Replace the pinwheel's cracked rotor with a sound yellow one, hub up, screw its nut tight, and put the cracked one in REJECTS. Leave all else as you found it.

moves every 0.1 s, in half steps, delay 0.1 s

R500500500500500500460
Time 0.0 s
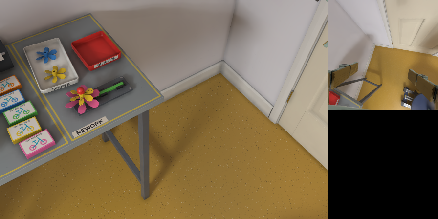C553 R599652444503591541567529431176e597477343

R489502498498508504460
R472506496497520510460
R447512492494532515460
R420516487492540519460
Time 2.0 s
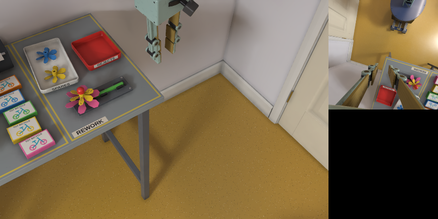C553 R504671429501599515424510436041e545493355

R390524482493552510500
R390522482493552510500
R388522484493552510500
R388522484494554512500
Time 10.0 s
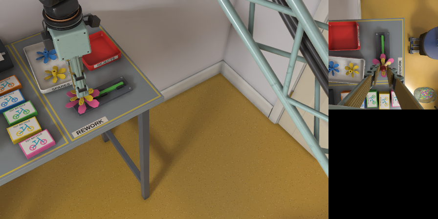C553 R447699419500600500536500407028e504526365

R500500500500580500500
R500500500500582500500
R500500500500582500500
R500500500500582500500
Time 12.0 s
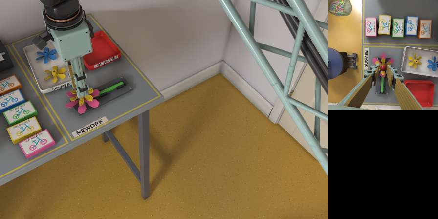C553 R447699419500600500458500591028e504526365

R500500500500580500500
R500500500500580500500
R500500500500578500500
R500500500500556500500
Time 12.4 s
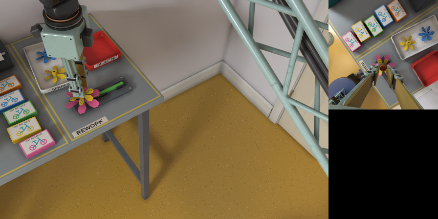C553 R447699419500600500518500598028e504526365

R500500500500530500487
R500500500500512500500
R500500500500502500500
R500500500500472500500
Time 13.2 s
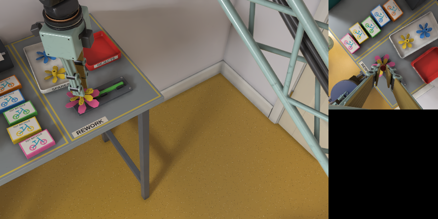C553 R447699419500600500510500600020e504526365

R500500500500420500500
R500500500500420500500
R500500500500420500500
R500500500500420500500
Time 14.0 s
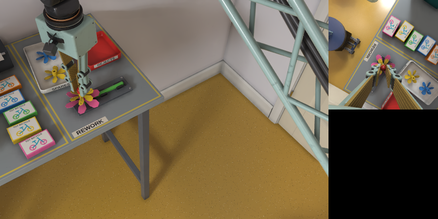C553 R447699419500600500411500545020e504526365

R500500500502420499500
R500500500500418500500
R500500500500420500500
R500500500500420500500
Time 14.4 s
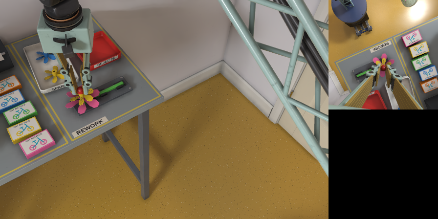C553 R447699419500600500401500486020e504526365

R500500500502420499500
R501500502502420499500
R500500500500420500500
R500500500500420500500
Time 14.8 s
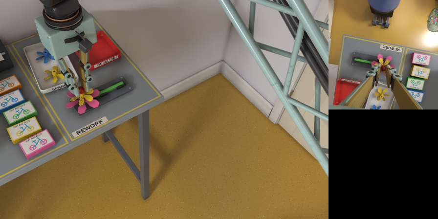C553 R447699419500600500427500432020e504526365

R500500500500420500500
R500500500502420499500
R501500502502420499500
R501500502500420500500
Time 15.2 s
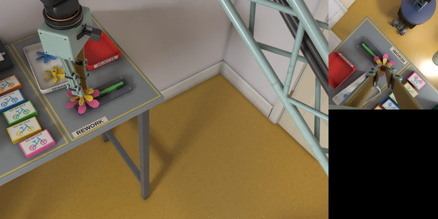C553 R447699419500600500478500402020e504526365

R501500502500420500500
R501500502500420500500
R500502500500420500500
R500502500500420500500
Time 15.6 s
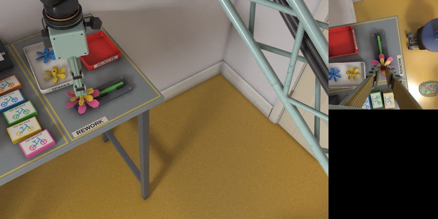C553 R447699419500600500538500407020e504526365

R501500502500420500500
R501500502500420500500
R501500502500420500500
R501502502501420502500
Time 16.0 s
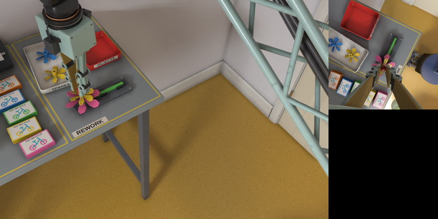C553 R447699419500600500584500445020e504526365

R501502502501420502500
R501500502500420500500
R500500500502420499500
R500500500500438500500
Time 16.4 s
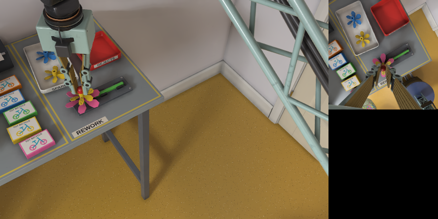C553 R447699419500600500600500502020e504526365

R500500500500470500500
hold
hold
R501500502500504500510
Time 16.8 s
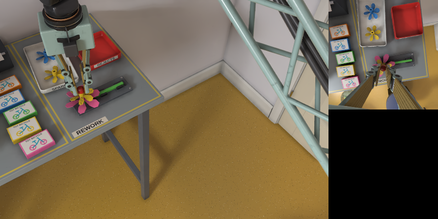C553 R447699419500600500595500530020e504526365

R501500502500512500508
R500500500500538500500
R498500501500566500500
R498500501500580500500
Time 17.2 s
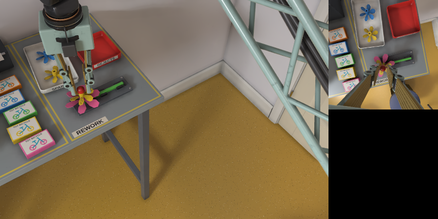C553 R448699419500600500598500517028e504526365

R500500500500582500500
R500500500501582502500
R500500500501580502500
R500500500500582500500
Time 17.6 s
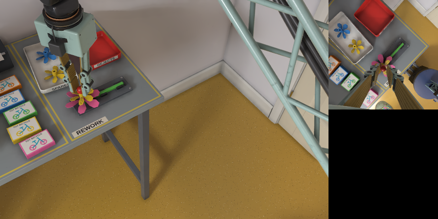C553 R447699419500600500591500458028e504526365

R502500499499582498500
R500500500500582500500
R500500500500582500500
R499500498500580500500
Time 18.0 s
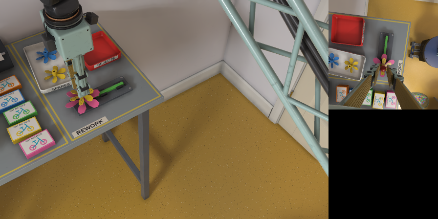C553 R447699420500600500550500413028e504526365

R500500500500580500500
R500500500500582500500
R500500500500582500500
R500500500500582500500
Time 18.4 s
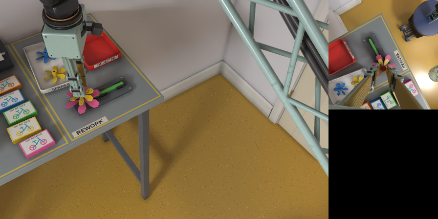C553 R447699419500600500491500400028e504526365

R500500500500582500500
R500500500500582500500
R500500500500580500500
R500500500500582500500
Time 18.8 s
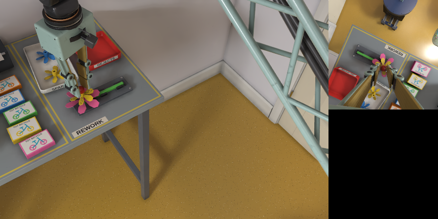C553 R447699419500600500435500424028e504526365

R500500500500582500500
R500500500500582500500
R500500500500580500500
R500500500500582500500
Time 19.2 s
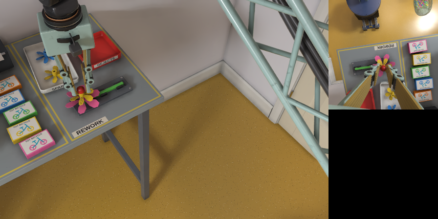C553 R447699419500600500403501476028e504526365

R500500500501582502500
R500500500501582502500
R500500500500580500500
R500500500498582501500
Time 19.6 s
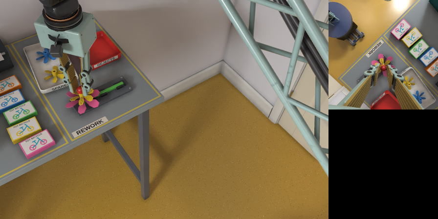C553 R447699419500600501407500536028e504526364

R500500500498582501500
R500500500500582500500
R500502500500580500500
R500500500500582500500
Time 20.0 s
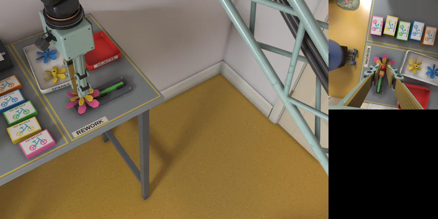C553 R447699419500600500445500583028e504526365

R500498500500582500500
R500500500500582500500
R500500500500580500500
R500500500500578500500
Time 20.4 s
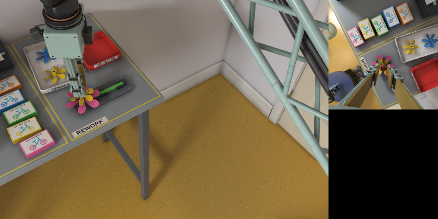C553 R447699419500600500503500600028e504526365

R500500500500556500500
R500500500500528500487
R500500500500512500500
R500500500500502500500
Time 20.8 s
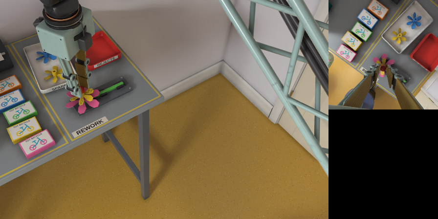C553 R447699419500600500544500590028e504526365

R500500500500472500500
R500500500500440500500
R500500500500422500500
R500500500500418500492
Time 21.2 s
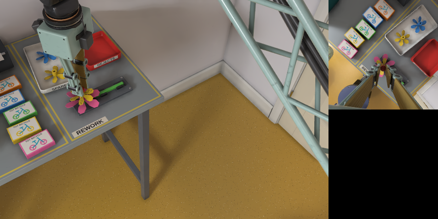C553 R447699419500600500525500597020e504526365

R500500500500420500500
R500500500500420500500
R500500500500420500500
R500500500500420500500
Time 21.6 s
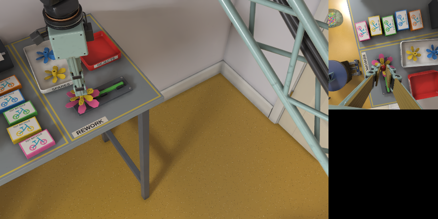C553 R447699419500600500465500594020e504526365

R500500500500420500500
R500500500500420500500
R500500500500420500500
R500500500500420500500
